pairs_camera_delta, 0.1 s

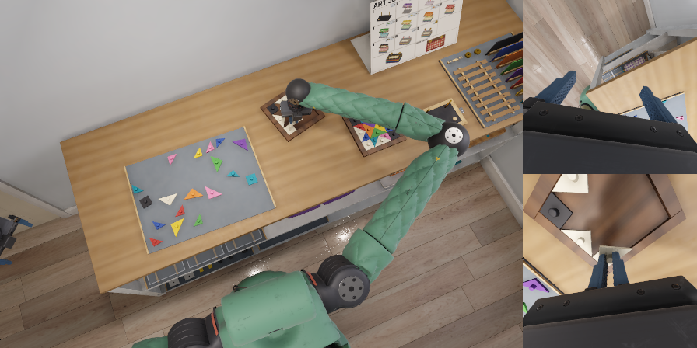R 127 -212 1513, 0 33 94, 99 -11 4, 11. L -744 210 1177, 1 32 95, 34 -89 30, 110. Camera 2222, -1 -32 -95

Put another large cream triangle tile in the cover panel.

R: position x=+29 y=-9 z=+8 rotation rx=+0.0 ry=-0.3 rz=-1.4 grip=-11 | L: position x=+0 y=+0 z=+0
